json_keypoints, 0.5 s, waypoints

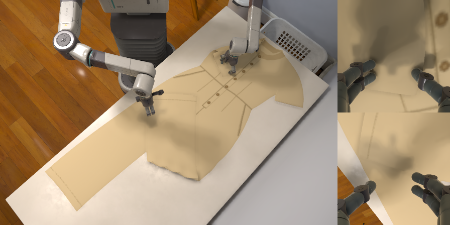R 598 75 172, 0 0 -100, 94 34 0, 57, tips 0 -37 145, 12 37 146, -12 37 146. L 302 520 20, -3 -1 -100, 91 42 -3, 58, tips 0 37 145, 12 -37 146, -12 -37 146. Camera 1018 182 1351, -31 0 -95, 0 100 0
{"right": {"points": [598.2, 75.2, 292.4, 562.1, 61.5, 172.4, 634.8, 87.9, 172.5], "thumb": [0.0, -37.5, 145.2], "index": [11.5, 36.9, 146.3], "middle": [-11.5, 36.9, 146.3]}, "left": {"points": [305.6, 521.4, 139.7, 337.0, 536.1, 18.4, 266.6, 503.7, 21.1], "thumb": [0.0, 37.4, 145.0], "index": [11.5, -37.3, 146.4], "middle": [-11.5, -37.1, 146.5]}}

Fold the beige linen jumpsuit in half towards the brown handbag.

{"right": {"points": [597.4, 74.1, 293.1, 561.5, 60.5, 172.9, 634.6, 87.5, 173.2], "thumb": [0.0, -37.8, 145.2], "index": [11.5, 37.4, 146.1], "middle": [-11.5, 37.4, 146.1]}, "left": {"points": [301.2, 519.6, 137.6, 319.0, 528.3, 16.6, 272.7, 507.3, 18.9], "thumb": [0.0, 21.7, 142.7], "index": [11.5, -25.1, 144.9], "middle": [-11.5, -24.9, 144.9]}}
